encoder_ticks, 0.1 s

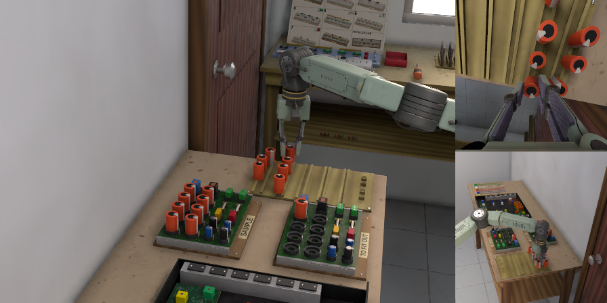R joints 6 109 96 72 70 90 -140, 675 -414 58, 0 0 -100, 89 -46 0, 26. Torso joints 568. Base. Camera 1544 939 809, -40 -81 -43, -90 44 3
2115,3285,3141,2870,2848,3074,458,26,568,0,0,2048

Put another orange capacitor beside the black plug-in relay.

2115,3310,3122,2847,2832,3107,495,0,568,0,0,2048
